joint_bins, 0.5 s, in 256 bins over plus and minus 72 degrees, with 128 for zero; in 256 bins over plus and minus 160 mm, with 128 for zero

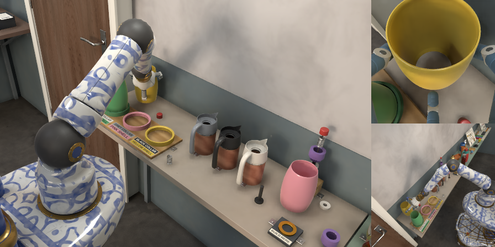R joints -5 56 27 88 17 -6 75, 685 320 103, 57 47 -67, 28 -88 -38, 100, tips 0 -61 146, 52 32 146, -45 26 146. Torso joints 498. Base. Camera -305 -615 853, 67 48 -57, 61 -79 5

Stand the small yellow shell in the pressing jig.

127 122 126 129 131 132 129 155 128 128 128 129 130 128 127 128 128 128 128 128 128
